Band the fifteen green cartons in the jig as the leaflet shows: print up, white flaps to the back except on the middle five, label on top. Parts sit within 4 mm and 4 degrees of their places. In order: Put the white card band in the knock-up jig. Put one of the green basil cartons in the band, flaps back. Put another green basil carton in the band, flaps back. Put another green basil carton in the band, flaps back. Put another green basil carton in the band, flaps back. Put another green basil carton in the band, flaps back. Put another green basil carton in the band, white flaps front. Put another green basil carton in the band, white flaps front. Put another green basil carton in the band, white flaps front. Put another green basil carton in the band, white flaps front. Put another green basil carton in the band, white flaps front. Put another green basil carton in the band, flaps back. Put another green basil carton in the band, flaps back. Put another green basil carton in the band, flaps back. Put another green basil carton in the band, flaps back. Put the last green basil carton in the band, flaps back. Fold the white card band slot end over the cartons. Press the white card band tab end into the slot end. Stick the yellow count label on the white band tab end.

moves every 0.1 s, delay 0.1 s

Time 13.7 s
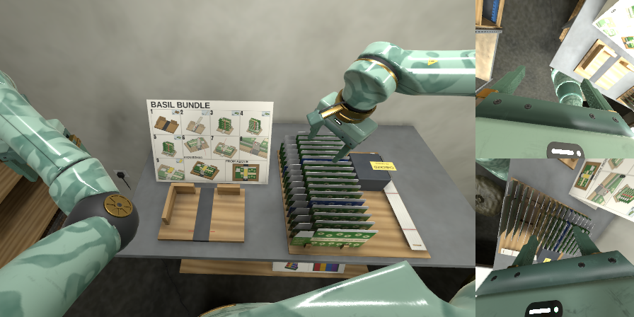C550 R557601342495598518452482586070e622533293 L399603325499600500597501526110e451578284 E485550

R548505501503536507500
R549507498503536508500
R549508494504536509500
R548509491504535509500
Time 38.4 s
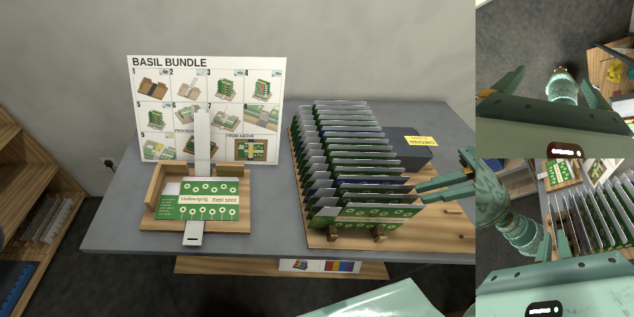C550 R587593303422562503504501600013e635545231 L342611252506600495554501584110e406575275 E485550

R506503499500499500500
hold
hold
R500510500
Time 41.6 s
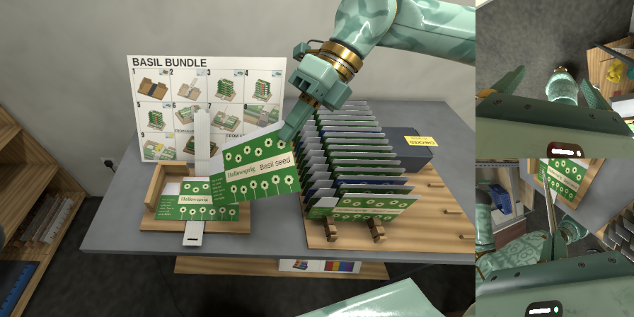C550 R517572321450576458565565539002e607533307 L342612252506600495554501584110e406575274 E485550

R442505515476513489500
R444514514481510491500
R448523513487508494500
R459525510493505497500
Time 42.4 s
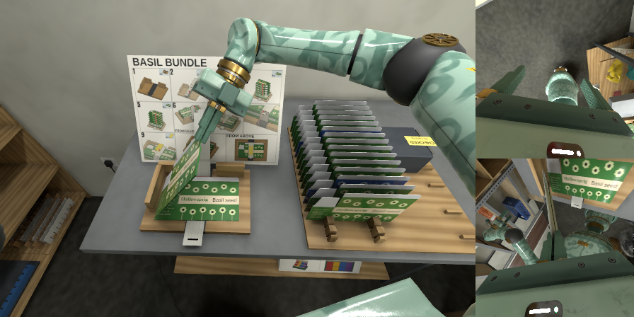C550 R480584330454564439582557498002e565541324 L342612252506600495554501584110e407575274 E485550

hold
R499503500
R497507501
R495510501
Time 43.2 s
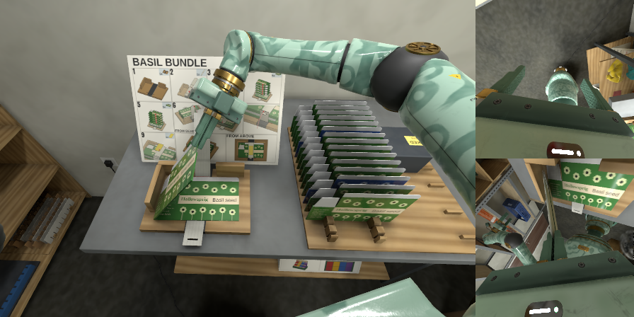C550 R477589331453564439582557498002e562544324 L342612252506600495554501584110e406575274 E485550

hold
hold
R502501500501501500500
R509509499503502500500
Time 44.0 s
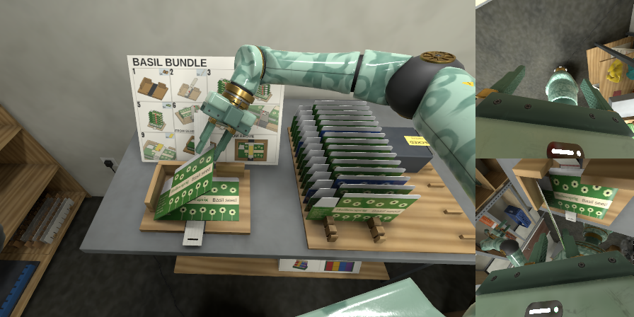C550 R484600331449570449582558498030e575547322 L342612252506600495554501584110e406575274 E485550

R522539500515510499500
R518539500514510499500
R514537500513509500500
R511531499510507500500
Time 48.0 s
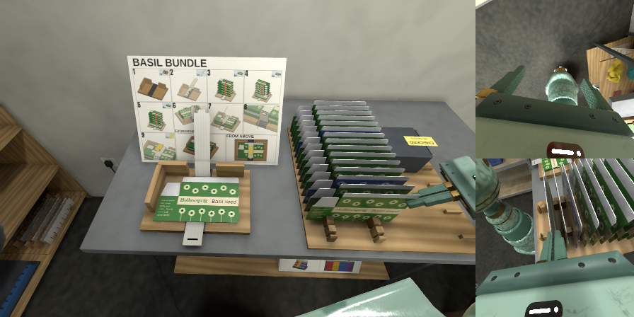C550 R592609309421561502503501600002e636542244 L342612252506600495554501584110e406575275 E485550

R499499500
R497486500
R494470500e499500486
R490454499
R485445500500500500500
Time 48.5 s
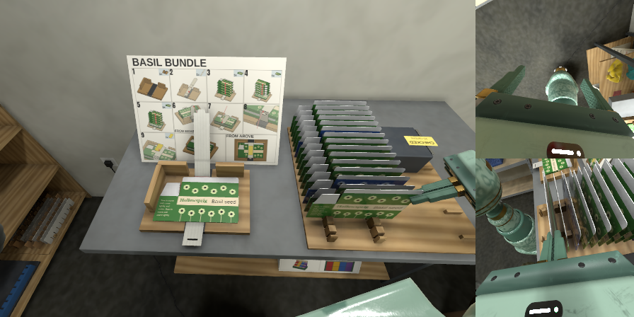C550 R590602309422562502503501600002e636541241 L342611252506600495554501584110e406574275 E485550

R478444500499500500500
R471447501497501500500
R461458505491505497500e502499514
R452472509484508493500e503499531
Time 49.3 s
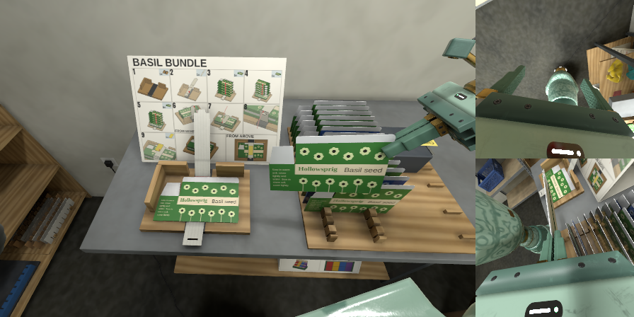C550 R559572314432573492521530593002e636538258 L342612252506600495554501584110e406575274 E485550

R445499512474515487500
R444499512474514488500
R444499512474514488500e456497564
R444499511473515487500
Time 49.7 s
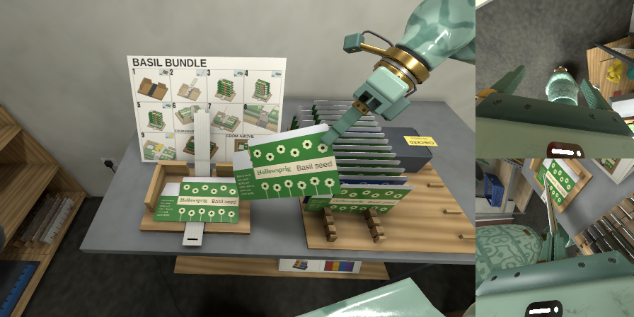C550 R535572319444578474547556568002e623538290 L342612252506600495554501584110e406575274 E485550

R444498511473515487500
R443499511474514487500
R443501512474514488500
R442505512476513489500
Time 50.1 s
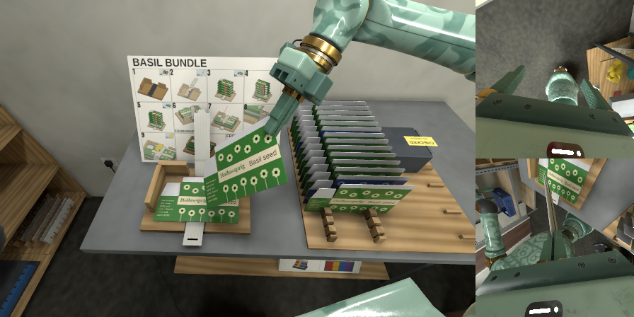C550 R508571325453573451573564525002e592537316 L342612252506600495554501584110e406575274 E485550

R444513511481510491500
R448522510487508494500
R459525508493505497500
R472522506
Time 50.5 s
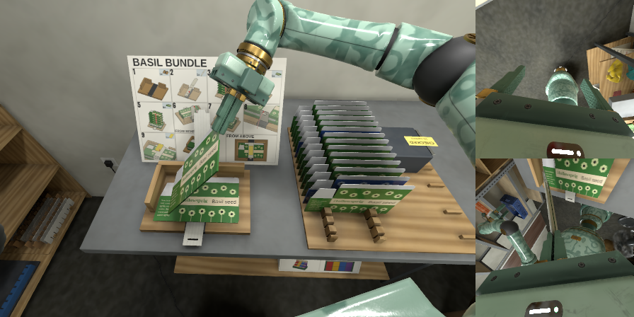C550 R485578330454565439582557499002e569542323 L342612252506600495554501584110e407575274 E485550

R486513503
R496505501
R500501500
hold
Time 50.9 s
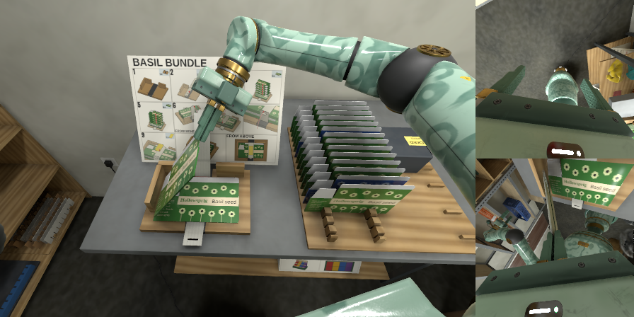C550 R479583331453564439582557498002e565544324 L342612252506600495554501584110e406575274 E485550

R500500500
R498503500
R497507500
R496510501
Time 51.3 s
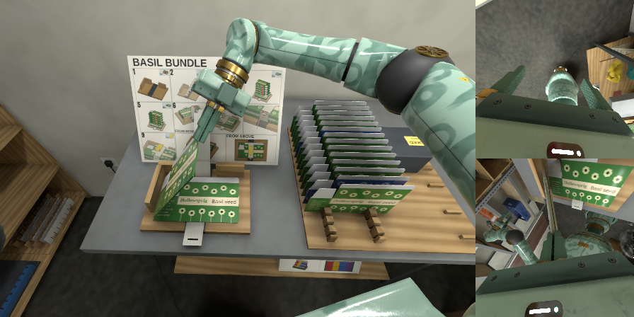C550 R479584331453564439582557498002e564545324 L342612252506600495554501584110e406575274 E485550

R495511502
R495510501
R496508500500501500528
hold
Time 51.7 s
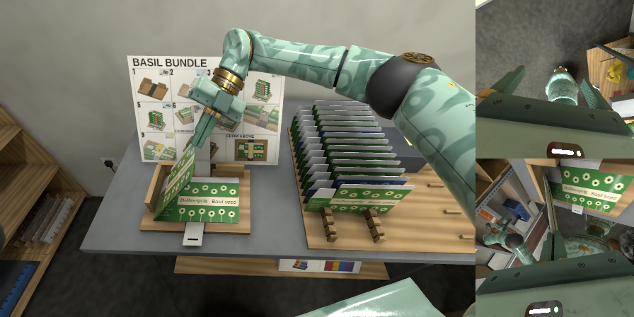C550 R477588332454564439582557498004e561547324 L342612252506600495554501584110e406575274 E485550

R499501500500500500500
hold
R502501499
R509509499502502500500
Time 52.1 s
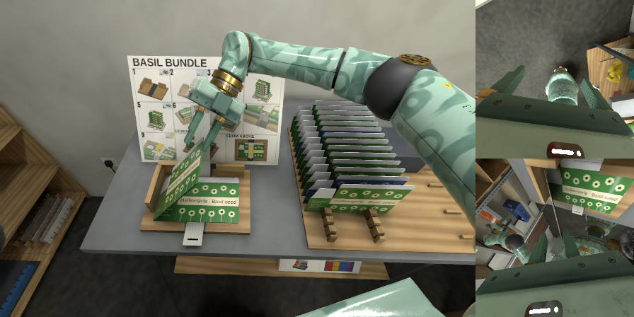C550 R476589332453564439582557498030e561547324 L342612252506600495554501584110e406575274 E485550

R518519499505504500500
R524528498509506500500
R526535499512508500500
R524539499514510500500
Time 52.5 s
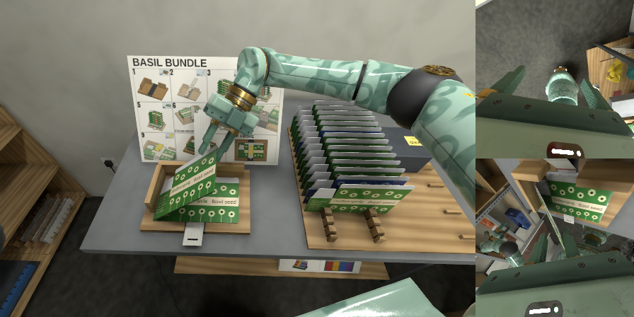C550 R486602331449571452582557497030e575552321 L342612252506600495554501584110e406575274 E485550

R522540500515510499500
R518539500514510499500
R514536500513509500500e523508489
R511530499510507500500
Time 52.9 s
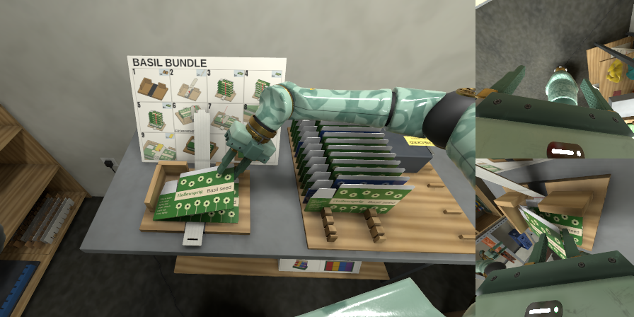C550 R493617331444579473582557497030e586557317 L342612252506600495554501584110e406575274 E485550

R509522498507505500500
R510512498
R513501498502500500500
R520482499505496501500
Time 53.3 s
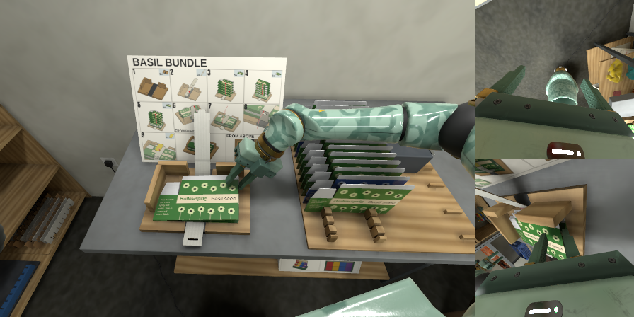C550 R498625331443580484582557497030e592559313 L342612252506600495554501584110e406575274 E485550

R527465499509492502500
R534456499513488503500
R539453499517484505483
R543456498520481506500
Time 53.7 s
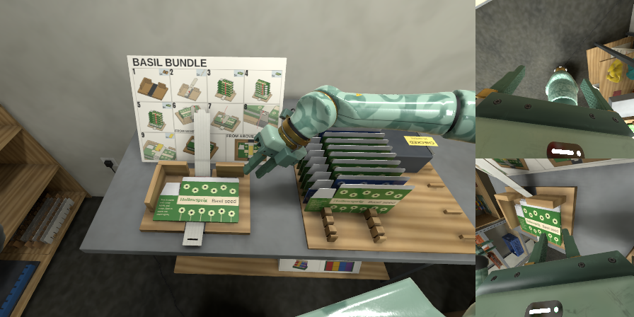C550 R510610330441580489578559518030e604552308 L342612252506600495554501584110e406575274 E485550

R546461496523479506500
R548465496524478507500
R548469495525477507500
R550475493525477507500
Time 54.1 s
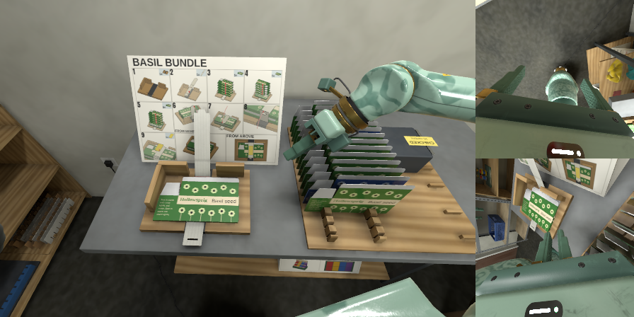C550 R530593329435576498560552560013e622543291 L342612252506600495554501584110e406575274 E485550

R553480490524477506500
R557489486522479506500
R559497483520481506500
R560503481519482506500e510494450
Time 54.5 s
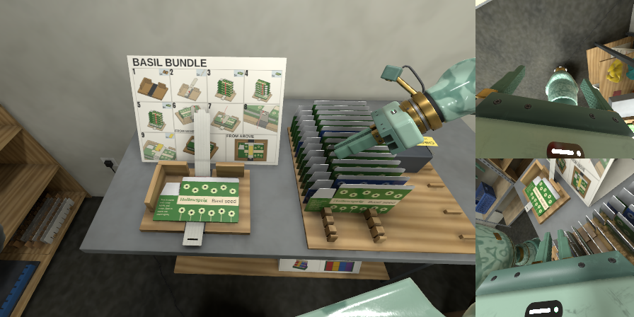C550 R554587324428570503532529590013e634538267 L342612252506600495554501584110e406575274 E485550

R560507481517483505500e505498459
R559512482515485505500e502498469
R557516484513487504500e501499477
R546517490509492503500
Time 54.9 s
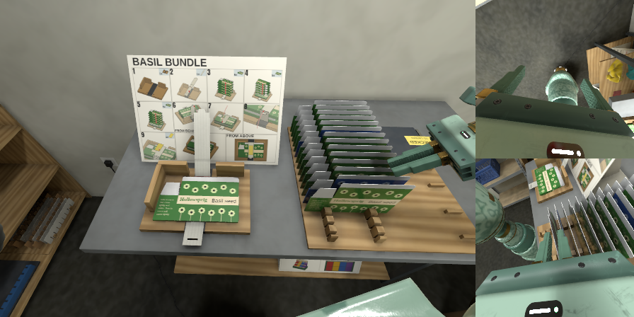C550 R583591316422563503507504600013e636536246 L342612252506600495554501584110e406575274 E485550

R533516494504496501500
R518511497501498500500
hold
hold
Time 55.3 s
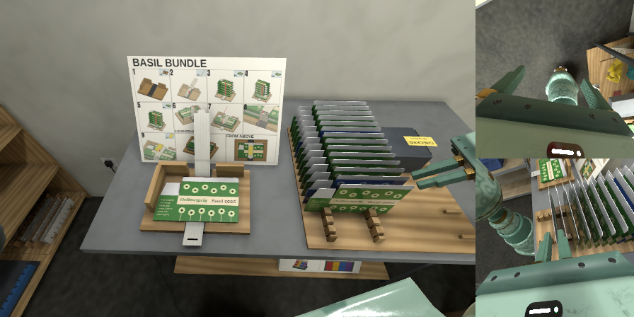C550 R592597314421562502503500600013e636536246 L342612252506600495554501584110e406575274 E485550

hold
R500510500
R500520500
R500525500
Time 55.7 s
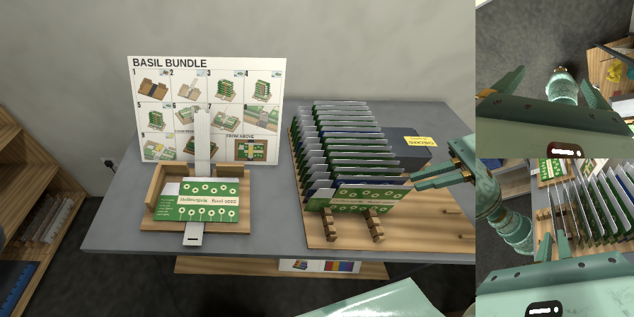C550 R592600314421562502503501600013e636536247 L342612252506600495554501584110e406575274 E485550

R501525500
R500519500
R500511500501500499487
R500504499
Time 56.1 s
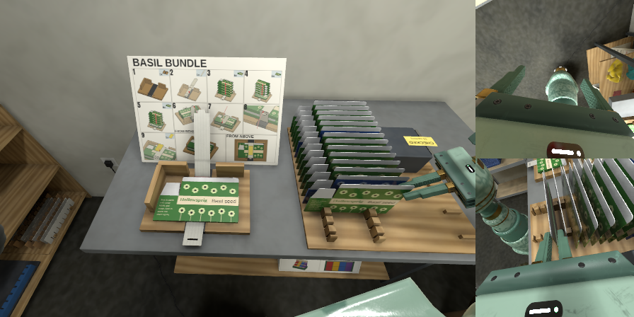C550 R592609314421562502503500600013e636538251 L342612252506600495554501584110e406575274 E485550

R500500499500500500500
hold
R500498500
R497485500
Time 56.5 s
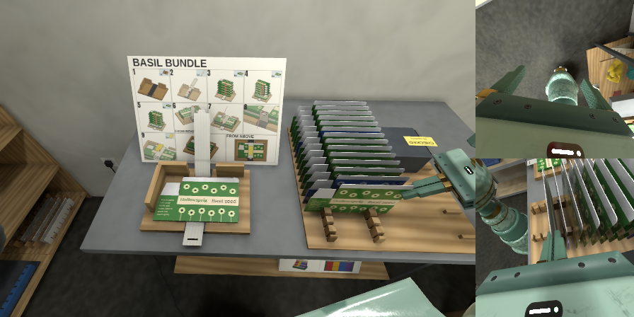C550 R592609314422562502503500600002e636538251 L342612252506600495554501584110e406575274 E485550

R494469500
R490454500e500495483
R485446500e500497482
R478444500499500500500e500497487
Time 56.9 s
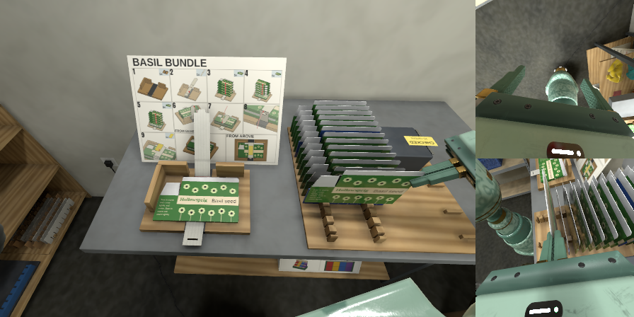C550 R589594315422563502503500600002e636535246 L342611252506600495554501584110e406575274 E485550

R471448501497501500500
R461459503491505497500
R452472506484508493500
R447485509479511490500
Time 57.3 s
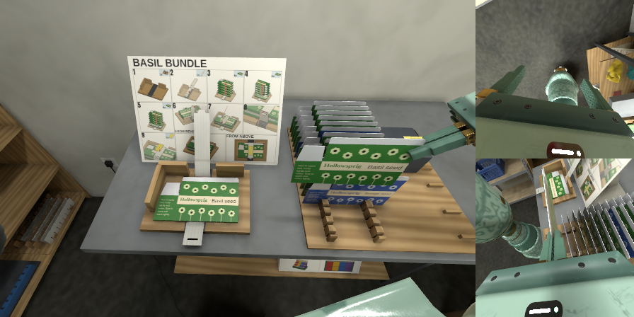C550 R574574316425566500508510599002e636534245 L342612252506600495554501584110e406575274 E485550

R445494510475513489500
R446499509474514488500
R446500508474515488500
R445499508474515488500
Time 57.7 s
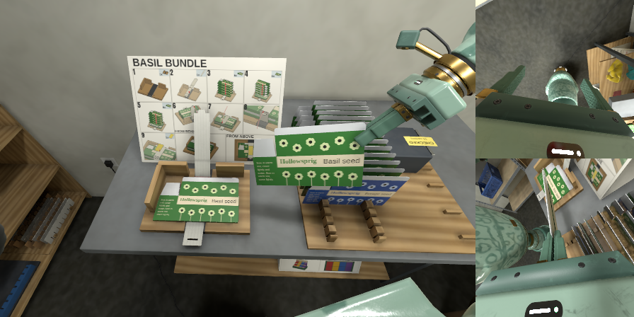C550 R550572320437576486531542586002e633537269 L342612252506600495554501584110e406575274 E485550

R445498508474514487500e460509568
R445498508473514487500e453504563
R445498508474515487500
R445498507474515488500
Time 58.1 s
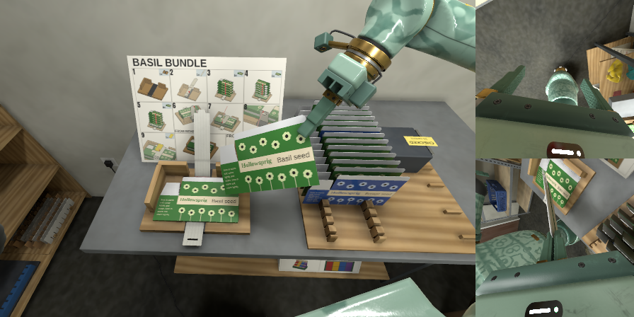C550 R526572323448578466557562554002e616541298 L342612252506600495554501584110e406575274 E485550

R444498507474514488500
R444500508474514488500
R443504509476513489500
R445513510482511492500
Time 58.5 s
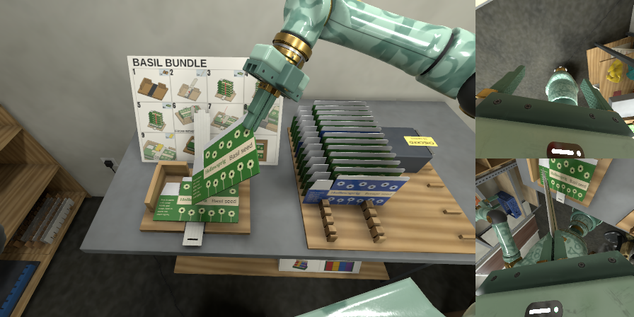C550 R499572328454569444578561511002e584543320 L342612252506600495554501584110e406575274 E485550

R448521509487508494500
R460524508493505497500
R473523506
R487514504500501501500
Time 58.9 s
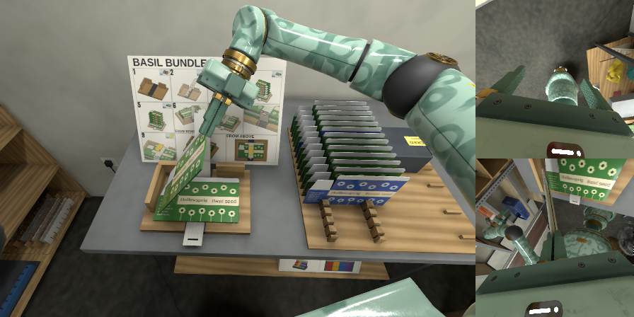C550 R482580331454565439582557498002e568547323 L342612252506600495554501584110e407575274 E485550

R497505502500501501500
hold
hold
hold
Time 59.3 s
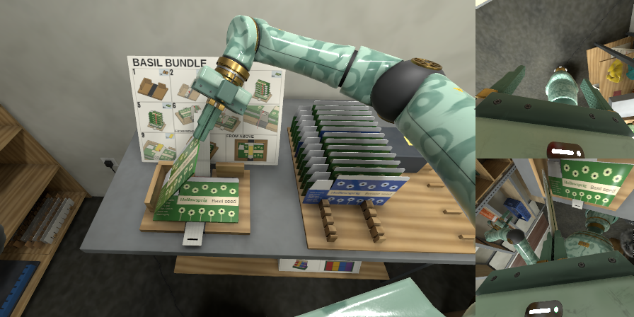C550 R479583331453564439582557497002e564549323 L342612252506600495554501584110e406575274 E485550

hold
R499503500
R497506500
R495510501
R495512501
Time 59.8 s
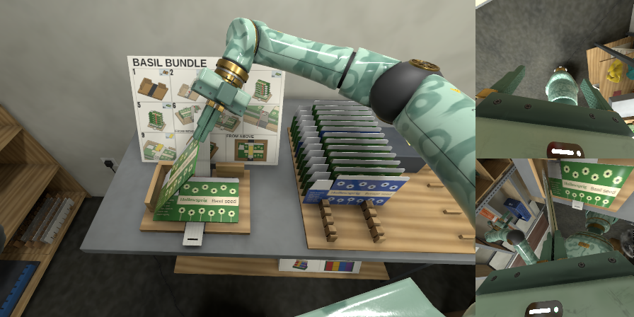C550 R479584332453564439582557497002e563549323 L342612252506600495554501584110e406575274 E485550

R495510500
R497506500500500500528
R499503500
hold
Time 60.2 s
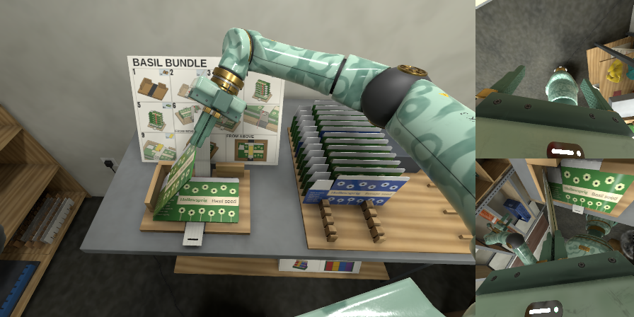C550 R477588332453564439582557497016e561551323 L342612252506600495554501584110e406575274 E485550

R500500500
R501501500
R509509499503501500500
R518519498505503500500
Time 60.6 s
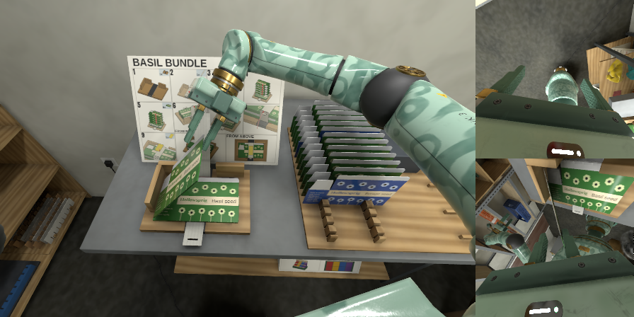C550 R477589332453565440582557498030e563552323 L342612252506600495554501584110e406575274 E485550

R524528498508506500500
R526535500512509500500
R524538500514510500500
R522539500515510499500
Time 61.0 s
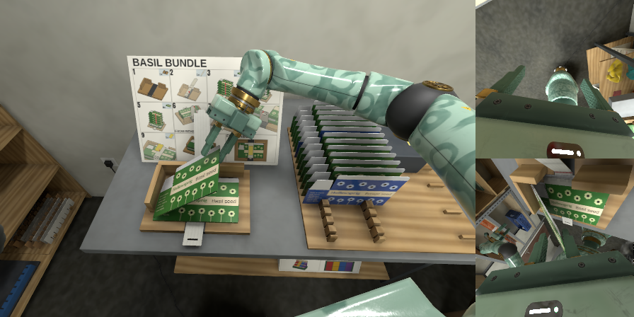C550 R486601332449571452582557498030e575557320 L342612252506600495554501584110e406575274 E485550

R518539500514510499500
R514537500513509500500
R511531499510507500500
R509522498507505500500
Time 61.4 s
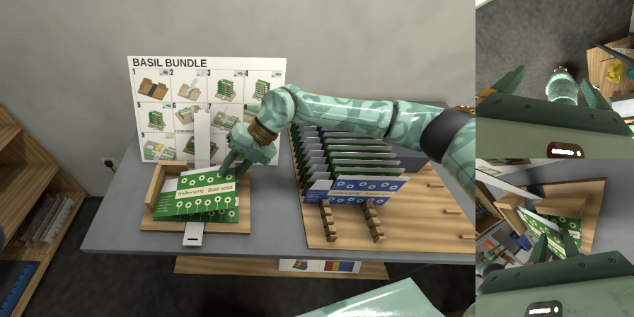C550 R494618332444579476582557498030e589564313 L342612252506600495554501584110e406575274 E485550

R510512498
R513501498502500500500
R520483498505496501500
R527466499509492502500
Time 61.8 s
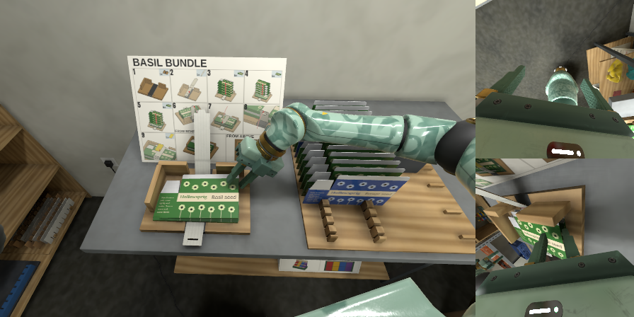C550 R498624331443580484582558498030e594565310 L342612252506600495554501584110e406575274 E485550

R534457500513488503500
R539454501517484505483
R544457502520481506500
R546462503522479506500
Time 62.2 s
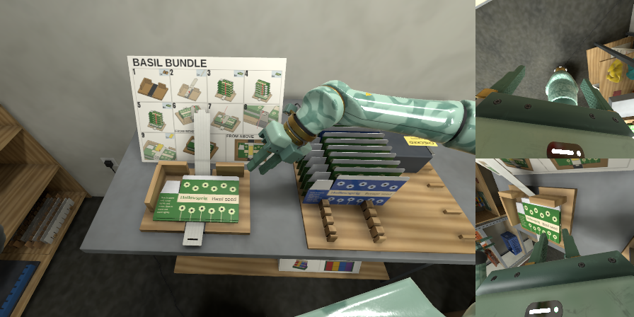C550 R513607331441580490577560523016e609555303 L342612252506600495554501584110e406575274 E485550

R547466503524478506500
R547470503525477507500
R550475502524477507500
R554479500524478507500
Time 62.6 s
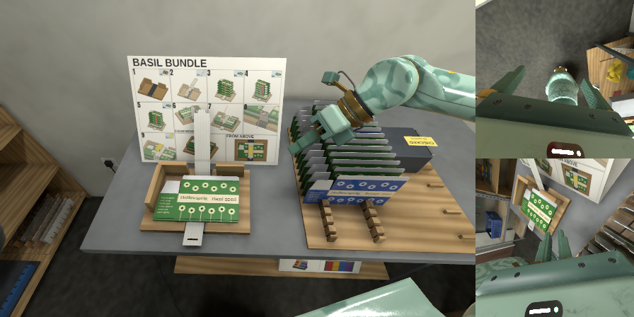C550 R533592333435576499557550565013e624546287 L342612252506600495554501584110e406575274 E485550

R557488495523479507500
R560497492521481506500
R560504490519482506500e511486463
R560508489517483505500e507492470
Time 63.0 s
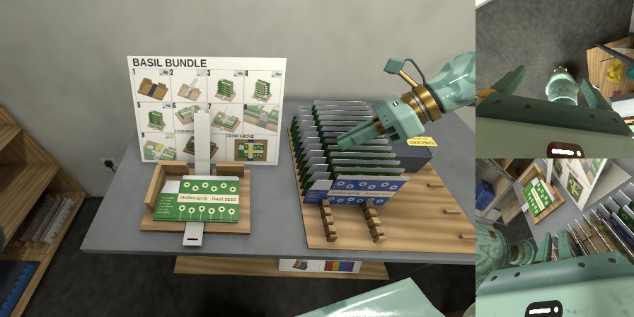C550 R558587331428569503529526592013e633537268 L342612252506600495554501584110e406575274 E485550

R560512490515486505500
R558515490513488504500
R546518493509492503500
R532517497504495502500
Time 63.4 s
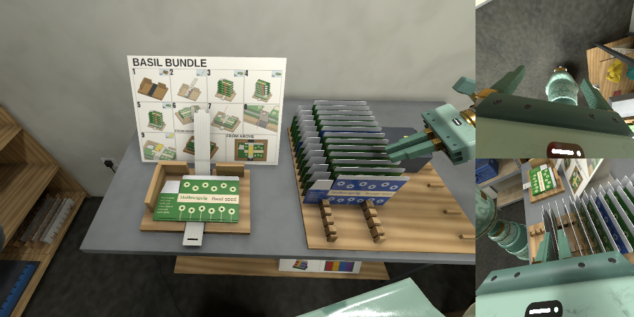C550 R583592327422563503507504600013e635533257 L342612252506600495554501584110e406575274 E485550

R517511499501498500500
hold
R501500499
hold
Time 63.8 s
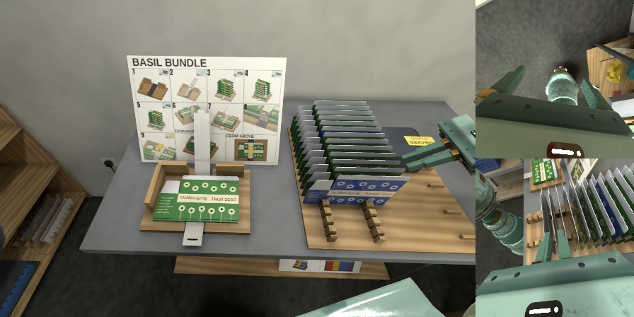C550 R592596326421562502503500600013e635534258 L342612252506600495554501584110e406575274 E485550

R500501500
R500510500
R500519500
R500524500
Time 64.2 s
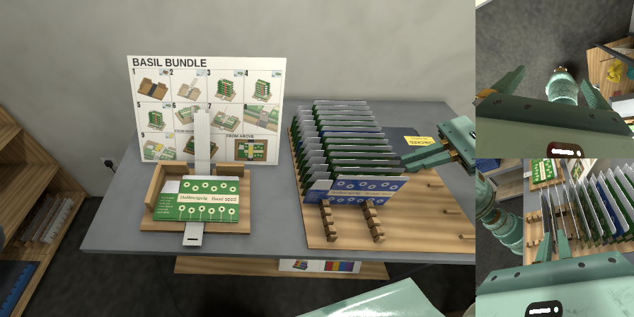C550 R592598326422562502503500600013e635534259 L342612252506600495554501584110e406575274 E485550

R501525500
R501519499
R500510499500500500487
R500504499
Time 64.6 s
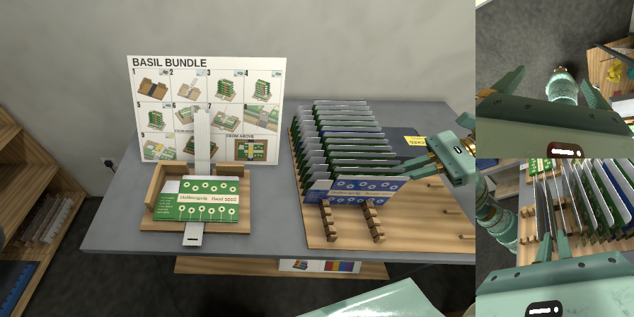C550 R593608326421562502503500600013e635537263 L342612252506600495554501584110e406575274 E485550

R500501500
hold
R500498500
R497485500
R493468500
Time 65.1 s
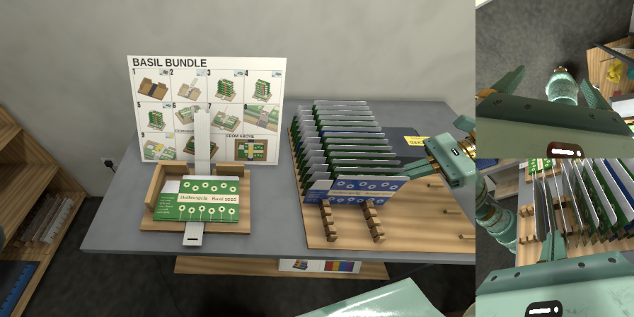C550 R593609326422562502503501600002e635537263 L342612252506600495554501584110e406575274 E485550

R484454500
R475446500
R466448500
R459453500500500500500e500499498
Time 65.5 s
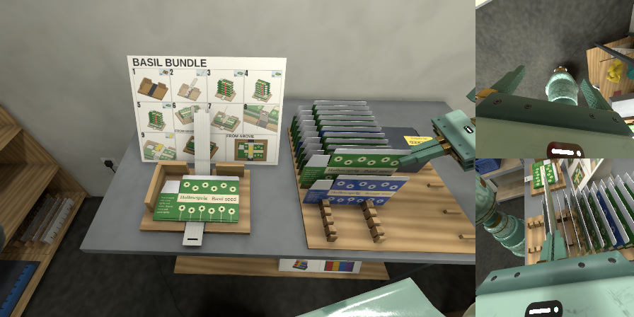C550 R586591326422562502503500600002e635532257 L342612252506600495554501584110e406575274 E485550

R453460501496502499500e499505508
R448466502491505497500
R446478502484509493500
R447489502478512489500
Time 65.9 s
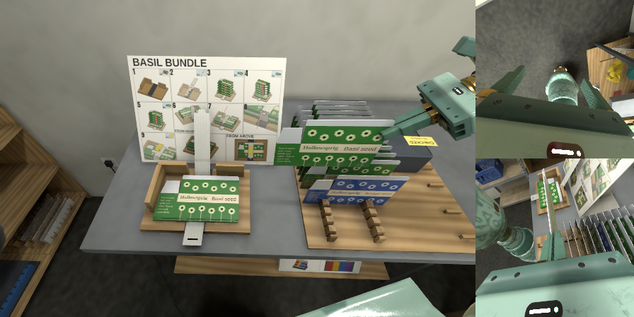C550 R565573327424565500507507600002e635533260 L342612252506600495554501584110e406575274 E485550

R448495502474514488500
R451499502472515488500
R452500501472515487500
R452499501472515487500e461509556
